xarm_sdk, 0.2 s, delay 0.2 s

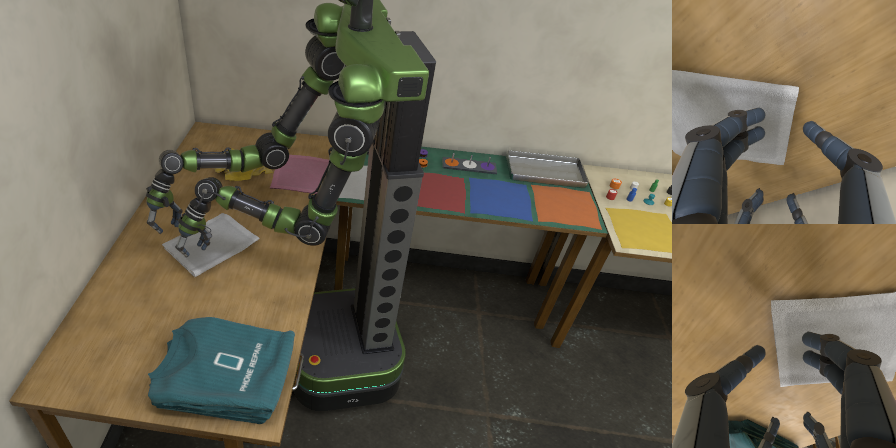R 654 -62 871, -6 8 -99, -80 -60 0, 41, tips 0 -29 145, 12 28 147, -12 28 147. L 559 66 871, 7 -8 -99, 80 60 0, 41, tips 0 30 146, 12 -29 147, -12 -28 147. Base. Camera 374 1412 2113, -16 -74 -65, -98 17 5
right.set_servo_cartesian([653.9, -62.3, 870.7, 179.9, 6.1, -53.4])
right.set_gripper_position(273)
right.move_thumb(0.0, -29.5, 145.4)
right.move_index(11.5, 28.2, 146.9)
right.move_middle(-11.5, 28.2, 146.6)
left.set_servo_cartesian([559.4, 66.4, 870.6, 179.8, 6.0, 126.8])
left.set_gripper_position(279)
left.move_thumb(0.0, 30.0, 145.8)
left.move_index(11.5, -28.7, 146.8)
left.move_middle(-11.5, -28.3, 146.9)
base.move(0.0, 0.0, 0.0)

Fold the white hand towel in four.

right.set_servo_cartesian([653.6, -62.4, 846.6, 179.9, 6.1, -53.4])
right.set_gripper_position(271)
right.move_thumb(0.0, -29.3, 145.3)
right.move_index(11.5, 28.6, 146.8)
right.move_middle(-11.5, 28.8, 146.6)
left.set_servo_cartesian([560.1, 66.6, 846.4, 179.8, 5.9, 126.8])
left.set_gripper_position(284)
left.move_thumb(0.0, 29.8, 145.8)
left.move_index(11.5, -28.2, 146.7)
left.move_middle(-11.5, -28.6, 146.9)
